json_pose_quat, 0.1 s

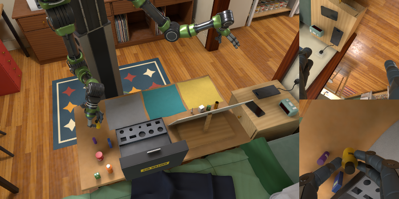R 418 -326 101, 0 0 -100, -38 93 0, 20, tips 0 -20 145, 12 17 146, -12 18 146. L 532 685 225, 33 34 -88, -94 6 -33, 126, tips 0 75 145, 12 -74 147, -12 -74 147. Base. Camera 1204 -511 1198, -51 38 -77, 63 78 -4
{"right": {"position": [0.418, -0.326, 0.101], "rotation": [0.002, -0.192, 0.981, -0.001], "gripper": 0.020, "thumb": [0.000, -0.020, 0.145], "index": [0.012, 0.017, 0.146], "middle": [-0.012, 0.018, 0.146]}, "left": {"position": [0.532, 0.685, 0.225], "rotation": [0.247, -0.684, 0.686, 0.004], "gripper": 0.126, "thumb": [0.000, 0.075, 0.145], "index": [0.012, -0.074, 0.147], "middle": [-0.012, -0.074, 0.147]}, "base": [0.000, 0.000, 0.000]}

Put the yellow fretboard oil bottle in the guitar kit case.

{"right": {"position": [0.447, -0.295, 0.125], "rotation": [0.000, -0.222, 0.975, 0.001], "gripper": 0.005, "thumb": [0.000, -0.013, 0.143], "index": [0.012, 0.011, 0.144], "middle": [-0.012, 0.012, 0.144]}, "left": {"position": [0.532, 0.685, 0.224]}}
